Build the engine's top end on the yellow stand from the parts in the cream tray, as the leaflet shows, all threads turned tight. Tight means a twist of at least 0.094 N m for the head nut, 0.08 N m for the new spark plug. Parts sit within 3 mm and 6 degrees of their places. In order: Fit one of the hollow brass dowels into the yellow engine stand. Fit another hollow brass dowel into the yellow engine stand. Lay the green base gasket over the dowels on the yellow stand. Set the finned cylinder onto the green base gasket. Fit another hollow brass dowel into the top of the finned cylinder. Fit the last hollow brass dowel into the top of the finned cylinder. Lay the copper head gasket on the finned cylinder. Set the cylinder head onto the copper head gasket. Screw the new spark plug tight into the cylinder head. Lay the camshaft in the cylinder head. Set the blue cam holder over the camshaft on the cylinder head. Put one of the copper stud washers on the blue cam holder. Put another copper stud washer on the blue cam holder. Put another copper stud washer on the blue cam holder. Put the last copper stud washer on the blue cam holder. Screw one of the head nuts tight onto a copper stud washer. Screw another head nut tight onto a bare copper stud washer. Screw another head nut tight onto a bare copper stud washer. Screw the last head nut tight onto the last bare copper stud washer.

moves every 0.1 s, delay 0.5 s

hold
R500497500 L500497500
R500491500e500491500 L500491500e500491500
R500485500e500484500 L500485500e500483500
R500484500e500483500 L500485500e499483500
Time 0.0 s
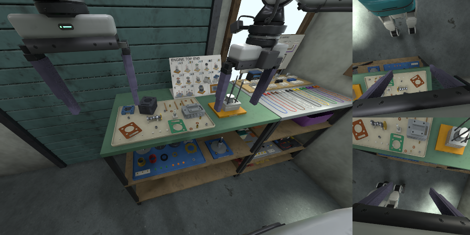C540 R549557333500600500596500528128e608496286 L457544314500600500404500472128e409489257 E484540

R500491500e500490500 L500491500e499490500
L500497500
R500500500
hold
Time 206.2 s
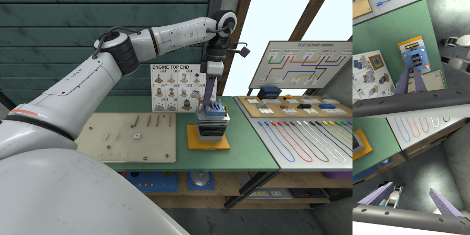C542 R610556259500600500583500444128e611495184 L533575359500600500483500401017e463522335 E534542

hold
L500490499
L498478500499501500500
L488474507500505500500
L476482515500510500500
L466497522500513500500
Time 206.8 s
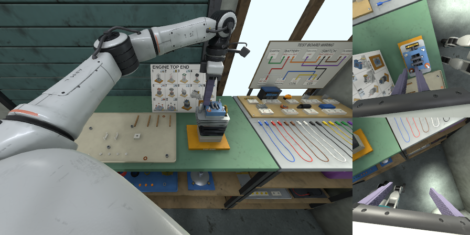C542 R610556259500600500583500444128e611495184 L533575360500600500483500401025e463522335 E534542

L462511525500514500500
L466520522500516500500
L472524518500517500500
L474528516500518501500
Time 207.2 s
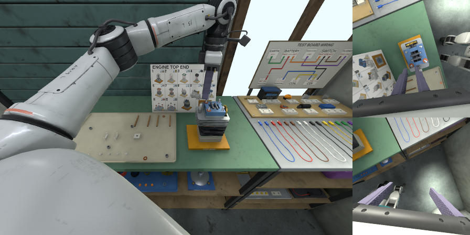C542 R610556259500600500583500444128e611495184 L529567362500600500478500402026e463519334 E534542

L473532516500518501500
L472535518500518500500e478513501
L471538518500518500500
L471539518500519500500
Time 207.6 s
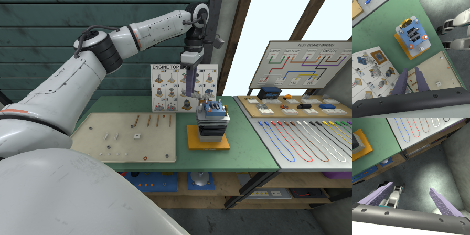C542 R610556259500600500583500444128e611495184 L514572371500600500456500410026e451521336 E534542

L471539519500519500500
L470539519500518500500
L471539518500518500500
L473537517501518500500
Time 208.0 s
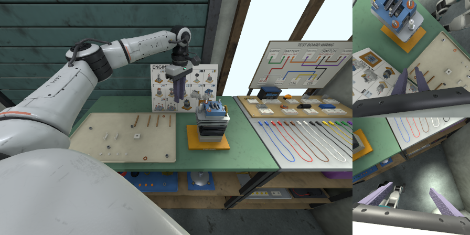C542 R610556259500600500583500444128e611495184 L502587379500600499433499426026e442528337 E534542

L476534515501517500500
L485529510500511500500
L492522505
L498512502
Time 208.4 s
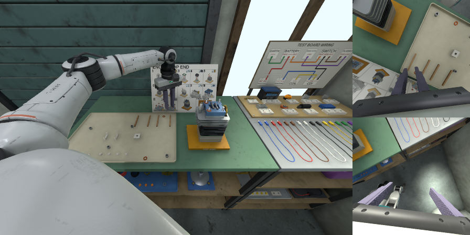C542 R610556259500600500583500444128e611495184 L489604387500600499415499447026e434535337 E534542

hold
hold
hold
L500500500
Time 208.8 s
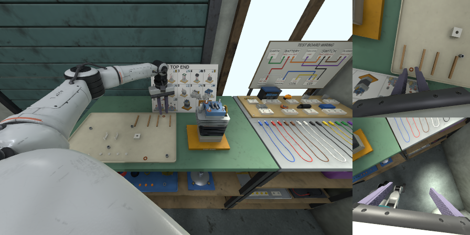C542 R610556259500600500583500444128e611495184 L481617392500600499406499465026e432542337 E534542

hold
hold
L500500499500500500503
hold
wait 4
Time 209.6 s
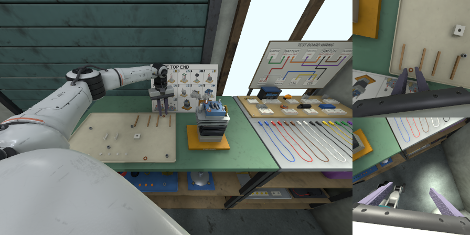C542 R610556259500600500583500444128e611495184 L480620393500600499406499465026e432543337 E534542

hold
L500500501500507500500
L500501501500513500500
L500501501501515499500
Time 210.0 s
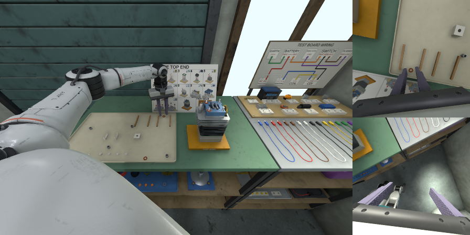C542 R610556259500600500583500444128e611495184 L480620392500600499406499465029e431543337 E534542

L500502501501515499500
L500508501500511500500
L500514501500505500500
L500514500
L500511500
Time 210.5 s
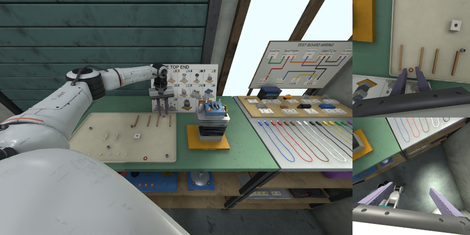C542 R610556259500600500583500444128e611495184 L480621393500600500403500477029e432543337 E534542

L500506500500500500500
hold
L500502500500500500471
hold
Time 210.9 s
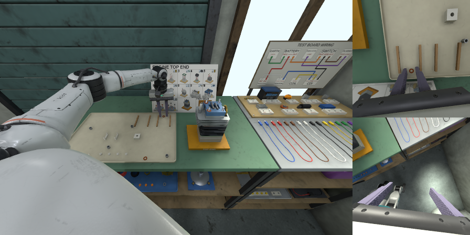C542 R610556259500600500583500444128e611495184 L480625393500600500400500491029e432545337 E534542

hold
hold
hold
hold
hold
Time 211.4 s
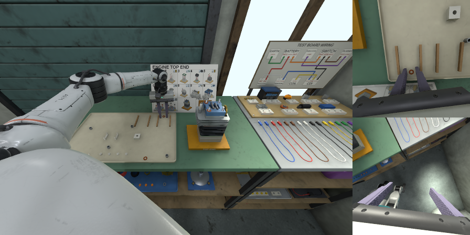C542 R610556259500600500583500444128e611495184 L480627393500600500400500491029e432546337 E534542

hold
L500489500
L502476499500499500500
L509465495500495500500
L516462491500489500500
L523460489500485500500
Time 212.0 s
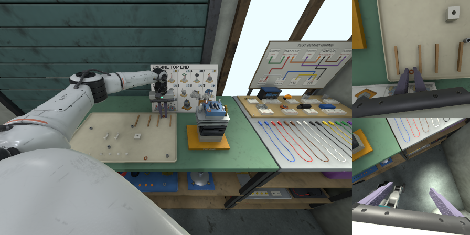C542 R610556259500600500583500444128e611495184 L480627393500600500400500491017e432546337 E534542

L528461486499482500500e513482502
L530461485499481500500e516481502
L530461485500481500500e518483502
L530461485500481500500e520482501
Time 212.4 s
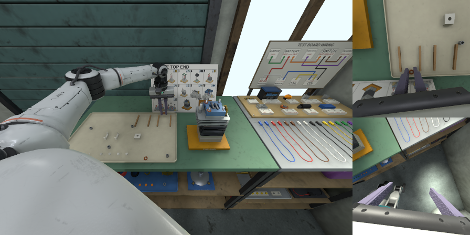C542 R610556259500600500583500444128e611495184 L482618392500600500401500487017e431542337 E534542

L529461485499481500500
L529463485499480500500
L530465485500480500500
L530469485500481500500
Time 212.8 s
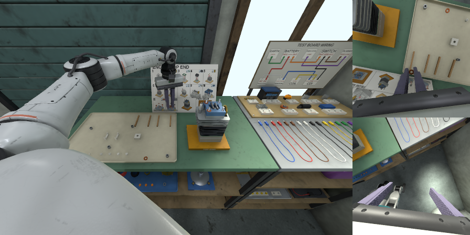C542 R610556259500600500583500444128e611495184 L493600387500600500407500462017e436535337 E534542

L530472485500481500500
L534476484500481500500
L539479481500481499500
L542485479500481499500
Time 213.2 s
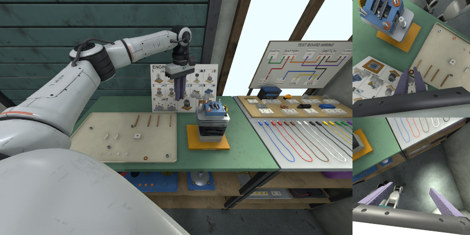C542 R610556259500600500583500444128e611495184 L506583380500600500423500437017e445527337 E534542

L544491478501481500500
L544497478500481500500
L541501480500482500500
L529508486500488500500
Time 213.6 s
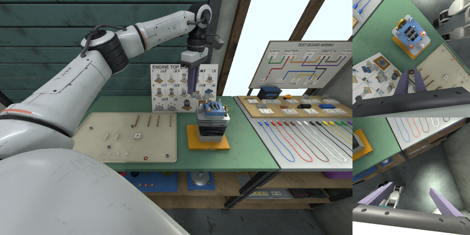C542 R610556259500600500583500444128e611495184 L520570373500600500444500417017e458520335 E534542

L517512492501494499500
L507509497500497499500
hold
hold
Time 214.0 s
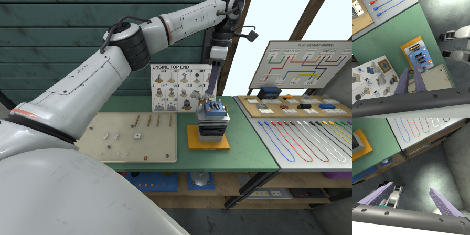C542 R610556259500600500583500444128e611495184 L539565363500600500471500404017e475517330 E534542

hold
hold
L500503501
L501506501
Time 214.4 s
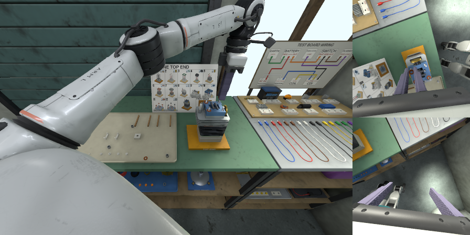C542 R610556259500600500583500444128e611495184 L548569359500600500483500401017e482519327 E534542

L501507501
L500506500
hold
L500501500
hold
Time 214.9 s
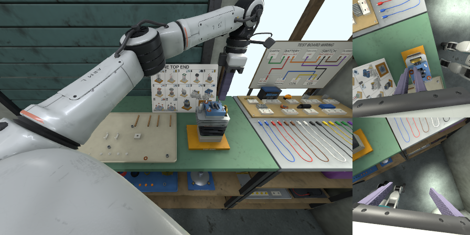C542 R610556259500600500583500444128e611495184 L548570359500600500483500401017e482519327 E534542

hold
L500504500
L500508500
L500508500
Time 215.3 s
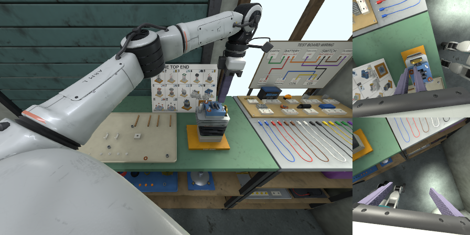C542 R610556259500600500583500444128e611495184 L548572359500600500483500401017e482520328 E534542

L500506500
L500503500500501500500
hold
hold
L500501500500500500510
